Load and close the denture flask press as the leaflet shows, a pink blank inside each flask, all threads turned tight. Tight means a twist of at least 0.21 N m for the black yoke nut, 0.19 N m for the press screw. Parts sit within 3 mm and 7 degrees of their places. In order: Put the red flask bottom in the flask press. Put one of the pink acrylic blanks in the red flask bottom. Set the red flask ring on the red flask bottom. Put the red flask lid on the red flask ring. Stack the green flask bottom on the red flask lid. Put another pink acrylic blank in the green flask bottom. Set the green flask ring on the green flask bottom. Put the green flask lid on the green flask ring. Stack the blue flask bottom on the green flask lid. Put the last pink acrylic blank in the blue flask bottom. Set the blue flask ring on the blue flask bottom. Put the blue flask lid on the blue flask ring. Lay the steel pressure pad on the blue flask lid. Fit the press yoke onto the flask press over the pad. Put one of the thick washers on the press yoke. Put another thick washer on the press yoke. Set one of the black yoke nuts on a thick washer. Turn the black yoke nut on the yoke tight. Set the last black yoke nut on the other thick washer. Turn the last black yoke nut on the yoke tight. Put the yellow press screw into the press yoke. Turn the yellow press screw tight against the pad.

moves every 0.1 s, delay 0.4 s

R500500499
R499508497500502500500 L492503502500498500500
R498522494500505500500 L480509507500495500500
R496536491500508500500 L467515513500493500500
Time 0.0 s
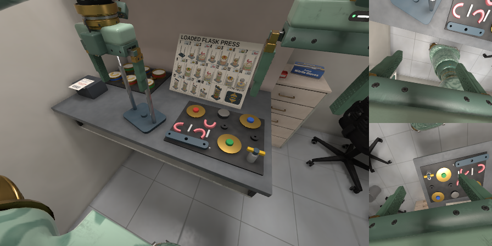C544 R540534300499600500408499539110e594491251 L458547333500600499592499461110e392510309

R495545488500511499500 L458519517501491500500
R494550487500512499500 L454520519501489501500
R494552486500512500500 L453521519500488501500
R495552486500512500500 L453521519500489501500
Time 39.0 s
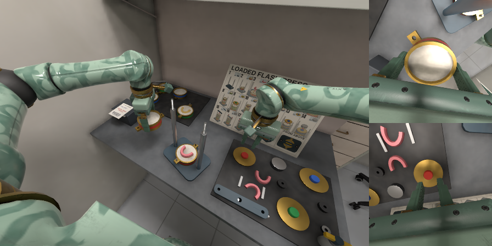C544 R557610330500600499418500557027e596531273 L464599345500600501494501400092e395543320

L546505474500505500500
R500499499 L546503487
L542502502500496499500
L537501516500490499500
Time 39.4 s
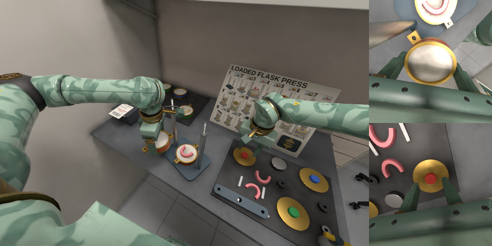C544 R558618330500600500421500561046e596536273 L477606326500600500483500401092e405547325

L528503521500489499500
L516508515500492499500
L507508508
L501504503
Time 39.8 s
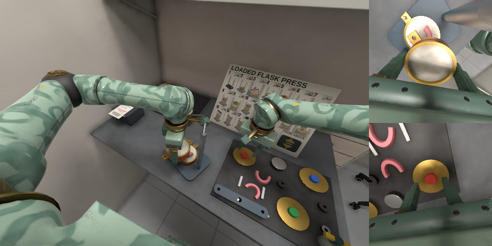C544 R558618330500600500421500561046e596536273 L495608326499600500488500401092e423548332

L500499501
hold
hold
L500506499501499500500
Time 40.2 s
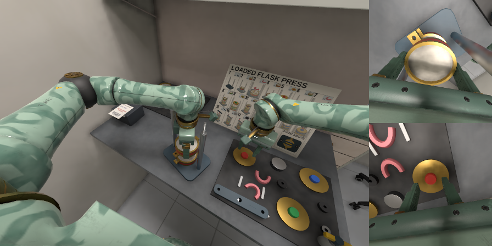C544 R558618330500600500421500561046e596536273 L500612330500600500495500400092e427550332

R500501500 L499514499
R502508501 L499514498
R503515502 L499510499
R502518502 L500508500500500501500
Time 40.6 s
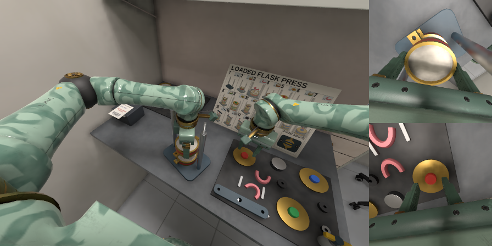C544 R558618330500600500421500561046e596536273 L500613330500600500496500400092e427551332

R501517501 L500508499
R501513500 L500508499
R500509499 L499507499
R500504499 L499504499
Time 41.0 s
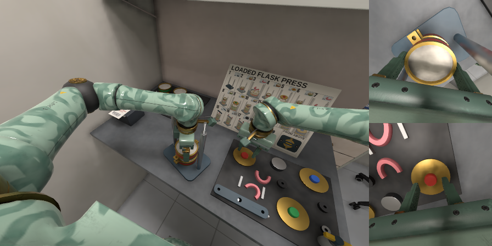C544 R559624330500600500421500561046e595540274 L499618330500600500496500400092e427554332

hold
R500500500
R499500500500500500460
R499499500500500500460
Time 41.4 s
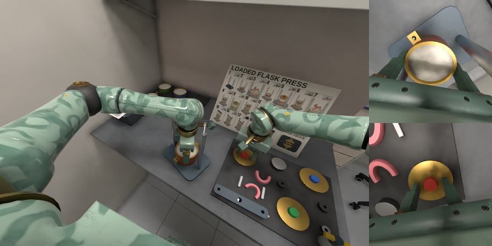C544 R559628331500600500421500561046e594543274 L499621330500600500496500400092e428556331

R500499499500500500460
hold
R500499500500500500464
hold
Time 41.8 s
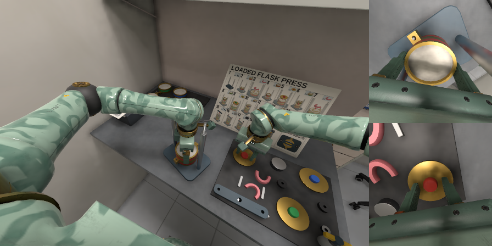C544 R559628331500600500421500561046e594543274 L499621330500600500496500400092e427556331

hold
hold
hold
hold
L500501499501500500510
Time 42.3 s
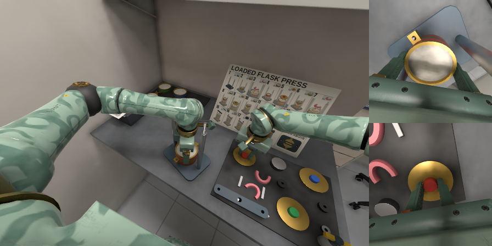C544 R559628331500600500421500561029e594543274 L499621330500600500496500400092e427556331

L500501499501500500509
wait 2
R500493499 L500492500
R500481499 L500478500
R497473495500499500500 L500464500
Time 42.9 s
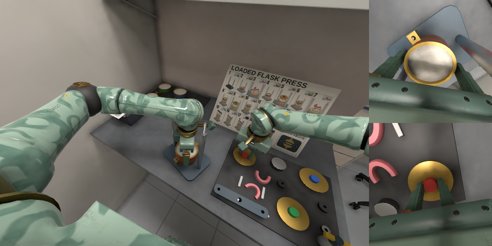C544 R559628331500600500421500561029e594543274 L499622329499600500496500400101e428557331

R493472488500497500500 L500454499
R487478477500493500500 L500448499
R481484467500490500500 L500446499499500500500
R477488460499488500500 L500450500
